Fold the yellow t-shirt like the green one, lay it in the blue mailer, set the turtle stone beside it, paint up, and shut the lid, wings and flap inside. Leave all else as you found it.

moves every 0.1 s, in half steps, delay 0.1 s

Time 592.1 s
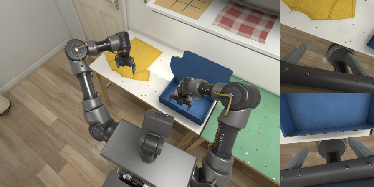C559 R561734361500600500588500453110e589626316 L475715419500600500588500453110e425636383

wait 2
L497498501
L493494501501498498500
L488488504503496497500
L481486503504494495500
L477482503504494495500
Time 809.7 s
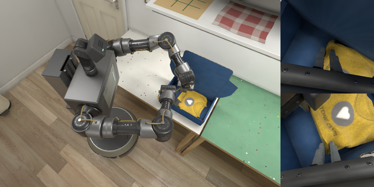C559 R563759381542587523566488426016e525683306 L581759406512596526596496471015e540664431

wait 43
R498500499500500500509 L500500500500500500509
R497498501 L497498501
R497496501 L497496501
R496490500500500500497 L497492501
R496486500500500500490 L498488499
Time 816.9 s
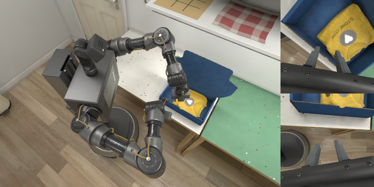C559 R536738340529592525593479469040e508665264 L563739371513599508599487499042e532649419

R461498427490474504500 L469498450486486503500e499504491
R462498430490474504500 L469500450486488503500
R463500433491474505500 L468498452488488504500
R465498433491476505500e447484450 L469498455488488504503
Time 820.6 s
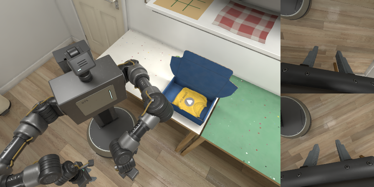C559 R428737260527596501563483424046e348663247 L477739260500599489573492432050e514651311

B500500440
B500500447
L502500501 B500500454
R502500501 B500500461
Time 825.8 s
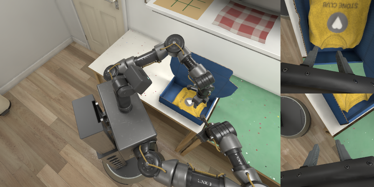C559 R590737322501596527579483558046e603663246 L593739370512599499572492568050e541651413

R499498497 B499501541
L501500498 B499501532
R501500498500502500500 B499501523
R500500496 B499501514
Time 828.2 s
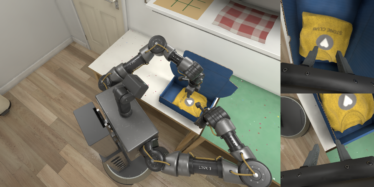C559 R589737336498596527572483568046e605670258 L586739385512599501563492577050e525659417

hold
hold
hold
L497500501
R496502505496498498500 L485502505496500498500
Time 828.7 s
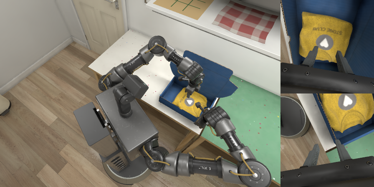C559 R589737336498596527572483568046e605670258 L585739385512599501563492577050e525659417

R492504510492494499500e497480529 L472504510493498497503
R489506515490492498500e493472538 L463504517492498494500
R489506517488494497503e493470543 L459504520490496494505
R490508513488494497500e492472546 L455504520489496495500
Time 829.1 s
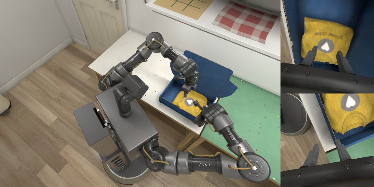C559 R587738339498598520568487572046e604666266 L579739388515599496561494579055e520660428

R490508513488492497504e492474546 L455504520491496496500
R489508515487492499500e490476546 L451504523491496496500
R489508515487492499500e489478547 L447504528491496496503
R490508513490492498500e491484544 L443504533490496498500
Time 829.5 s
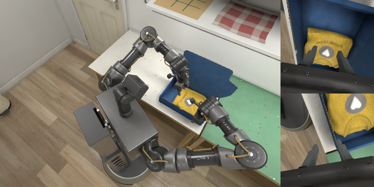C559 R585740342498599511564492576050e602661275 L569740393519598490559497581058e511662442

R490510513490494498500 L441502534488494497500
R491512511492494499500 L437502537488492497500
R492510510494494500500e491488531 L434502540490492498503
R492510510494496500500 L430502543490492498500
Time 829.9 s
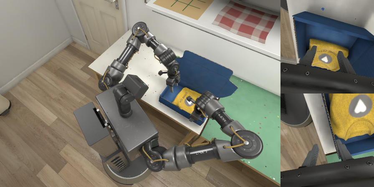C559 R583742344499600505560497580050e601659283 L554741401522596482554503584061e498665456

R492508508494496500500 L430502543490492498500
R493510506 L433504548493490501500
R495510507496498498500 L434504549497488503505e420510541
R496510505496498498500 L433504557498484504500e416510536
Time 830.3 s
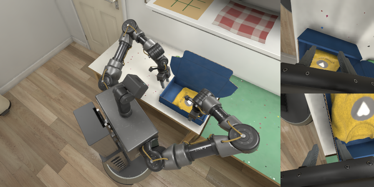C559 R582745346500600501559499581050e600658288 L540742411524595480547507588066e481669467

R496508505 L432506565498482504500e409514536
R496508505498498499500 L434506576500480504500
R497508503 L436510582502478505504
L444510583503476503500
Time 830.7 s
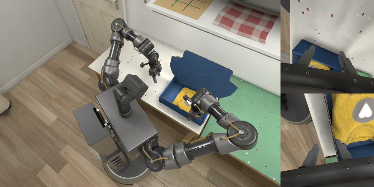C559 R581746347500600500558500582050e600659291 L526743427524596484533508594070e462673473

L452508584504474502503
R500500500 L462508582504474502500e430516508
L473510575503472503500e445502501
L492508566503472503500e470496499
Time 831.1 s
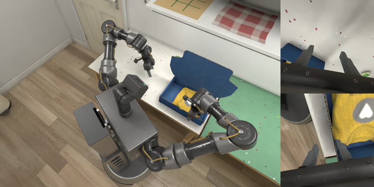C559 R581746347500600500558500582050e600659291 L519745441525596489517507598073e447677476

L507508557504472502503e492498499
L524508551504472502500e510488498
L534506553503470499500e522486494
L545504558503468499500e528488496
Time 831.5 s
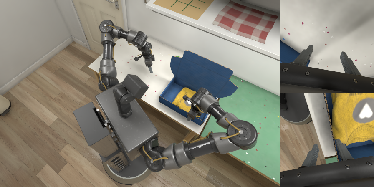C559 R581746347500600500558500582050e600659291 L523746453526596496497505600076e447675475

L548506561503468499503
L553506565503466499500
L554506568503466497500
L554506568502468496500
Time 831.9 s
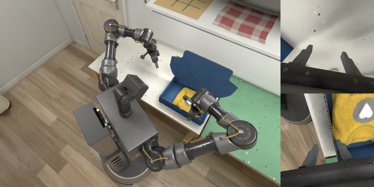C559 R581746347500600500558500582050e600659291 L534748466527596503473504596079e455675475

L555506566502468496500
L555506562501470498500
L552506556501472498500e551496491
L549504549500476500500
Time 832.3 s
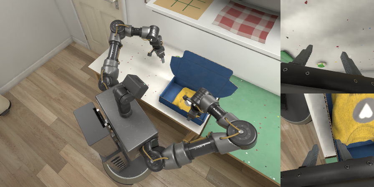C559 R581746347500600500558500582050e600659291 L544749479527596509453505588079e465675474

L547504543500478500500
L548506535500480500500
L553508529502480501500
L558506522502480501500
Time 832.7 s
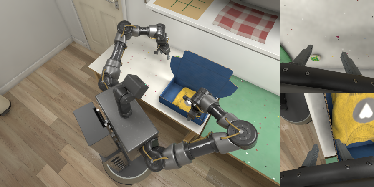C559 R581746347500600500558500582050e600659291 L554750487524596513440504580079e477676471

L560506518501482503500
L559504514501484503500
L558506511504484502500
L557506509504484502500
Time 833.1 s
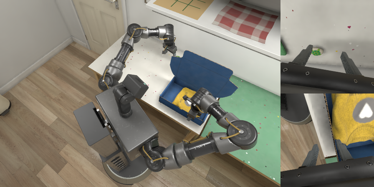C559 R581746347500600500558500582050e600659291 L568752491520596517430502571079e493677465

L556506506503486503500
L555504503501488503500
L551504502501490503500
L532502500502494501500
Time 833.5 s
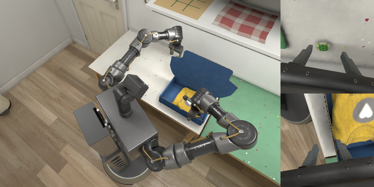C559 R581746347500600500558500582050e600659291 L579753492516597519424500565079e510681455

hold
hold
hold
L500500500
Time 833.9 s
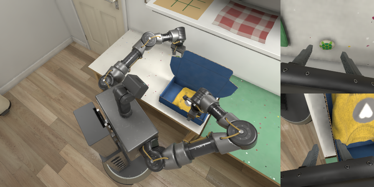C559 R581746347500600500558500582050e600659291 L579753492517597519424500565079e512682453

R500502500 L502502501
R498506499 L502508501
R498512499 L501512503500498500500
R499516497 L503516503
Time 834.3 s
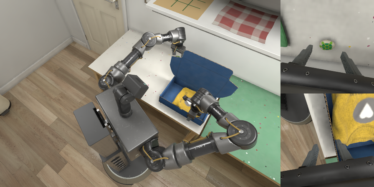C559 R581748347500600500558500582050e601660291 L579754492517597520423500564079e512683453

R499518497 L505518504
R499522497 L505520504
R498526499 L504520506500498500497
R500528500 L504520506500498500497
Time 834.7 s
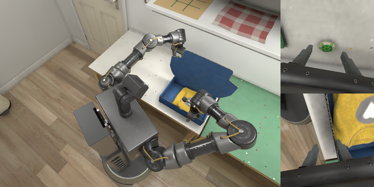C559 R580752346500600500558500582050e602663292 L580758493516597520423500564079e514686452

R500528500 L505520504
R501530498 L503520503
R500530500 L503520503
R500528500 L502518505
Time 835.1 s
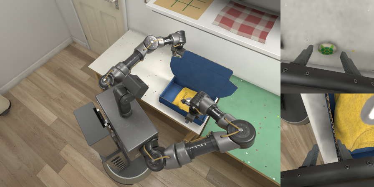C559 R581758346500600500558500582050e604667294 L581762494516597520423500563076e515689452

R500528500 L503516503501500498497
R500526500 L503514503
R498524499e501510507 L501510503
R500518500 L501508503
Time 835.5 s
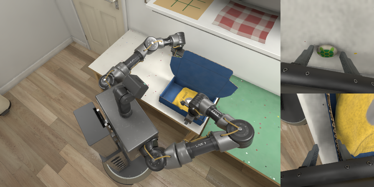C559 R581764346500600500558500582050e605670296 L582765495517597520423500563073e516691452

R500512500 L500506500500500500491
R501506503 L500504500
R503504503 L500502500500500500494
R506502507
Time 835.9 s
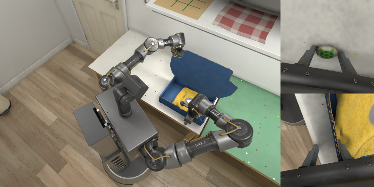C559 R581765347500600500558500582049e605671296 L582766495517597520423500563058e516692452

R508502508 L500498500500500500495
R508502508
R506502507 L500498500500500500490
R505502509
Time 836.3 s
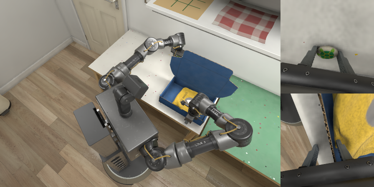C559 R582765348500600500558500582049e605671297 L582766495517597520423500563055e516692452

R505502509 L502500501500500500490
R504502506
R503502503 L500500500
hold
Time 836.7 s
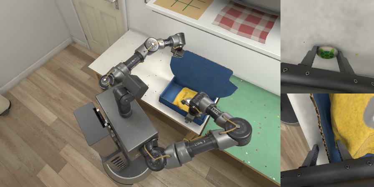C559 R583765350500600500558500582049e605672298 L582766495517597520423500564055e516692452

hold
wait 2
R500494500 L500492500
R499484497 L498484499
R494472498 L497478497500502500500
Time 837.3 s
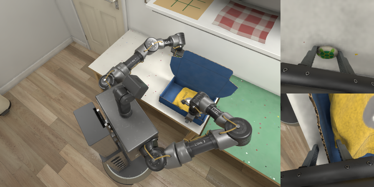C559 R583764350500600500558500582049e605671298 L582765495517597520423500563055e516691452

R487464499 L493478495
R477466503 L493478495499502502500
R467476506 L492480494501504503500
R460486512 L492482492502506501500
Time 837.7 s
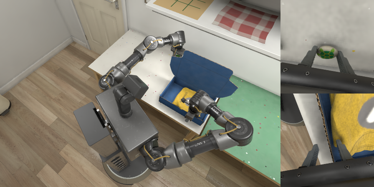C559 R580758350500600500558500582050e603666298 L581761494517597519424500565055e514688452

R456494517 L487482495500506500500
R460506518 L478482495500506500500
R467516517 L468484493498508499500
R478524510 L459484494498512499500
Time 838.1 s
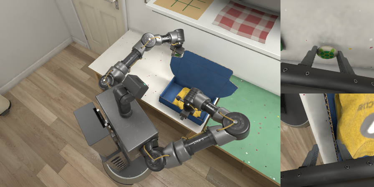C559 R572758353500600500558500582050e600666305 L577758493517597520427499568055e507683457

R489528506 L453482493498514499500e432470539
R495530502 L445482492499516497500
R497526501 L440484488499518497500
R498518499 L438486487497520497500
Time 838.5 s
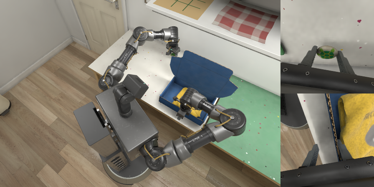C559 R569764354500600500558500582050e601670309 L565754491521596517436501576055e492678466

R500510500 L440486484496520498500
R504504502 L442486478498520499500
R505500504 L447486471501520498500
R506500507e497494503 L451488467501522498500
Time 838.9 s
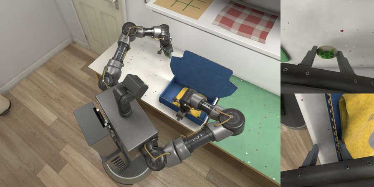C559 R569766355500600500558500582050e602671309 L555752488524596513446502584055e476676472

R505500509 L452488459498522499500
R507500509 L451488451497524501500
R507498509 L447488445497526501500e445490507
R506498507 L445490440497528501500
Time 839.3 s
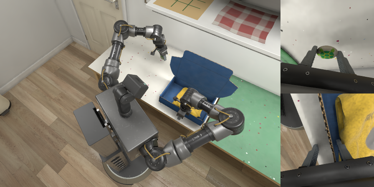C559 R571766356500600500558500582049e601671310 L545749479527596509461503592055e464675474

R502498505 L443492435497528501500
R498494499 L443492433497528501500
R497486497 L445492434497530501500
R495470491 L447490435497532503500
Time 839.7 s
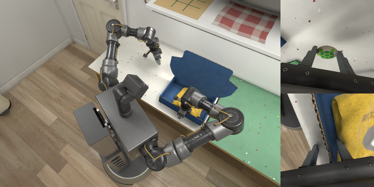C559 R571765357500600500558500582049e601670309 L533747465528596502480504598055e453675475

R493460491 L453492441498528504500e466494499
R496470494 L470494464499518502500
R499488497 L488498486
hold
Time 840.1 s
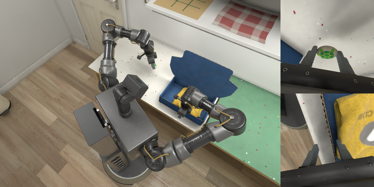C559 R570759356500600500558500582050e600666307 L525746456527596497496504600055e448674475

hold
hold
R498470495 L485494479502512501500
R499442491 L473492461502524501500
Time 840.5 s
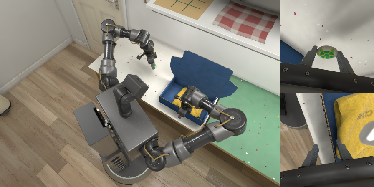C559 R570758356500600500558500582050e599665306 L525746455527596497497504600055e448674475

R503428488 L473490450502528501500
R505436487 L485488446501528503500
R511454485504496502500 L503488441500528504500
R514474482506492502500e501482457 L517490433501528503500
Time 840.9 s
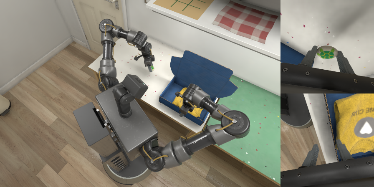C559 R571745354500600500558500582050e597657299 L521744445524597493517503599055e449672474

R516484478506488500500 L527490425501528503500
R518484477508486501497 L534488423499528502500e568464476
R520482478508484501500 L542490424499526502500e573464474
R523482477508484501500 L547490429500526500500e575470471
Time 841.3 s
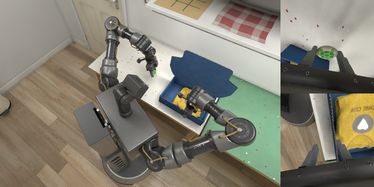C559 R574741349499600506550496586050e599656288 L527742430521597489536503593055e463665470

R525482476508484501500 L550492432503526499500
R525482476508482501500 L551494441503524499500
R527482477509480499500 L551498450503522499500
R529482477509478499497 L552498459504520500500
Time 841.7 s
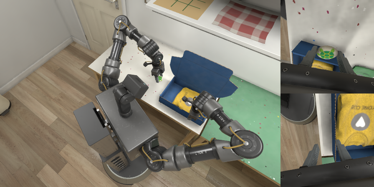C559 R580737344497599512537490592047e600657277 L538741416518598487553501585055e479661463

R532482476509476499500 L555500462508520501500
R533484477509476499500 L557500463510520502500
R536484476510474498500 L558502465511520505500e571482443
R536484476510474498500 L555502471513520505500
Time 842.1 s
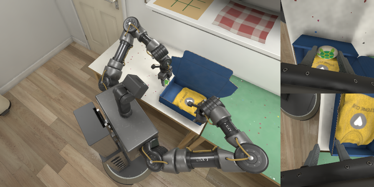C559 R586734340495598517522484596044e601659265 L549741409515598490564498577055e494658453

R534484475508474497500 L547504474513516505500
R533486477508474497497 L542504478511512505500
R533488479508472497500 L530506486507510505500
R532488481508474497500 L520506493505508504500
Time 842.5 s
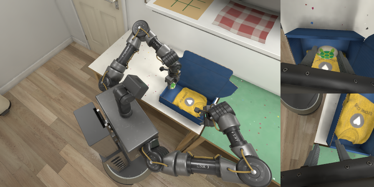C559 R593731335493597522503478597041e600662256 L558742404510599497572495569055e505656443

R529488482508476497500 L515510495503506503500
R528490484506478496500e494502474 L510516496
R526492485506480496500 L508520497502502501500
R522494488506482496500 L507522499504502502500
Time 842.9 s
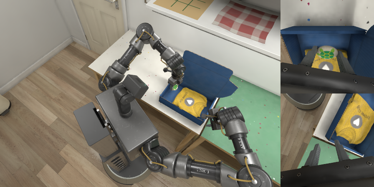C559 R600728331491596526484472595041e599663250 L562745403507600499575495566055e509658440

R517494490503486497500 L504524500
R512496492503490497500 L503522499
R506496496 L500514500500502500500
hold
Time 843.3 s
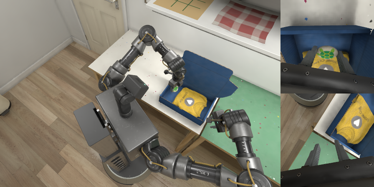C559 R603727329490595528476470592041e599664248 L562750403507600500575495566055e512660439

L500500500
R500500500
hold
hold
L500504500
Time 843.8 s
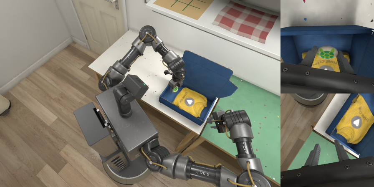C559 R603727329490595528476470592041e599664248 L562750403507600500576495565055e512660440

L500510500
L500518500
L500522500
L501526498
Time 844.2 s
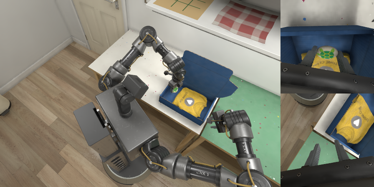C559 R603727329490595528476470592041e599664248 L563753403507600500576495565055e513662440

L501526498
L500526500
L501526503
L499524502
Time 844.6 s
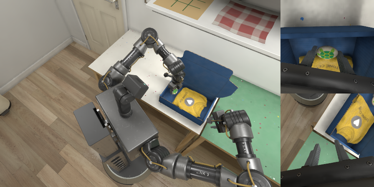C559 R603727329490595528476470592041e599664248 L563758403507600500576495565055e515666441

L500522500
L500518500
L500516500
L500514500
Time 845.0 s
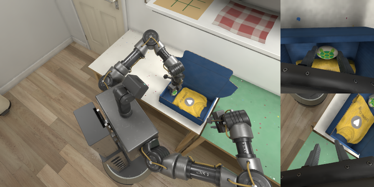C559 R603727329490595528476470592041e599664248 L563763403507600500576495565055e517669441

L500512500
L500508500
L500506500500500500510
hold
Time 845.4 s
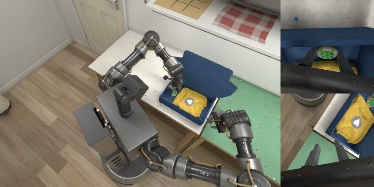C559 R603727329490595528476470592041e599664248 L563765403507600500576495565058e517670441

L498502499499500502512
hold
hold
hold
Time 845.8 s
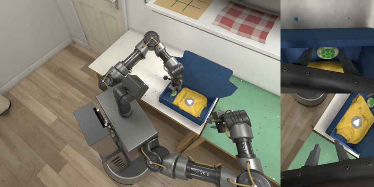C559 R603727329490595528476470592041e599664248 L563765403506600500576496565070e517671441

L500492500501500498500
L500486500e496484494
L500478500
L498474499
L498466499
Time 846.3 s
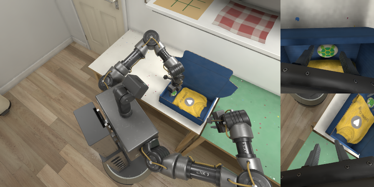C559 R603727329490595528476470592041e599664248 L563761403507600500576495565070e516667440

L498464499503500499500
L497460497
L495458496
L491456496499498497500
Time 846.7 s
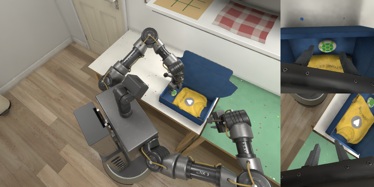C559 R603727329490595528476470592041e599664248 L562754402507600501576494565070e513662439

L486454496498496495496
L480456496497496492500
L478458495495494491492
L476460494493494491500
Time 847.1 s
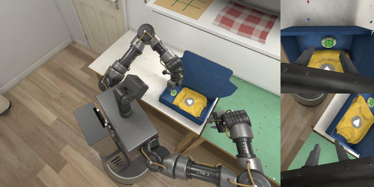C559 R603727329490595528476470592041e599664248 L559744401512599499573491567062e507657442

L478464495495494491500
L480470496494496493500
L484478496495496496500
L492488499
